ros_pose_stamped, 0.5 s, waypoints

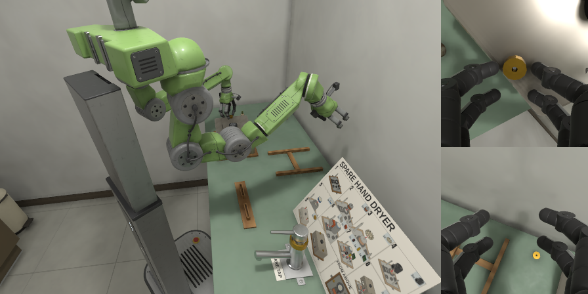R 625 -368 318, 68 -14 -71, -21 -98 0, 54, tips 18 -35 147, 18 35 146, -18 35 146, -18 -35 147. L 591 250 132, 1 0 -100, -96 -29 -1, 34, tips 19 25 147, 18 -25 146, -18 -25 147, -18 25 147. Base. Camera -230 -743 807, 49 65 -58, 76 -64 -8
right_pose: {position: {x: 0.6254, y: -0.3677, z: 0.3182}, orientation: {x: 0.921, y: -0.097, z: 0.376, w: 0.039}}
right_gripper: {position: 0.0541}
right_thumb: {thumb_x: 0.0180, thumb_y: -0.0348, thumb_z: 0.1467}
right_index: {index_x: 0.0184, index_y: 0.0354, index_z: 0.1462}
right_middle: {middle_x: -0.0184, middle_y: 0.0353, middle_z: 0.1463}
right_ring: {ring_x: -0.0184, ring_y: -0.0350, ring_z: 0.1466}
left_pose: {position: {x: 0.5912, y: 0.2499, z: 0.1322}, orientation: {x: -0.804, y: 0.594, z: -0.002, w: 0.002}}
left_gripper: {position: 0.0343}
left_thumb: {thumb_x: 0.0188, thumb_y: 0.0251, thumb_z: 0.1465}
left_index: {index_x: 0.0184, index_y: -0.0252, index_z: 0.1464}
left_middle: {middle_x: -0.0184, middle_y: -0.0245, middle_z: 0.1465}
left_ring: {ring_x: -0.0184, ring_y: 0.0245, ring_z: 0.1467}
base: {forward: 0.0000, left: 0.0000, turn_left: 0.000}

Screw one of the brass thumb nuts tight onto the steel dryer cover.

right_pose: {position: {x: 0.6256, y: -0.3678, z: 0.3180}, orientation: {x: 0.921, y: -0.097, z: 0.376, w: 0.039}}
right_thumb: {thumb_x: 0.0180, thumb_y: -0.0354, thumb_z: 0.1468}
right_index: {index_x: 0.0184, index_y: 0.0359, index_z: 0.1462}
right_middle: {middle_x: -0.0184, middle_y: 0.0358, middle_z: 0.1463}
right_ring: {ring_x: -0.0184, ring_y: -0.0349, ring_z: 0.1466}
left_pose: {position: {x: 0.5790, y: 0.2335, z: 0.1293}, orientation: {x: -0.999, y: 0.037, z: 0.000, w: -0.004}}
left_gripper: {position: 0.0340}
left_thumb: {thumb_x: 0.0188, thumb_y: 0.0253, thumb_z: 0.1464}
left_index: {index_x: 0.0184, index_y: -0.0250, index_z: 0.1465}
left_middle: {middle_x: -0.0184, middle_y: -0.0248, middle_z: 0.1466}
left_ring: {ring_x: -0.0184, ring_y: 0.0248, ring_z: 0.1467}
base: {forward: -0.0002, left: -0.0001, turn_left: 0.000}
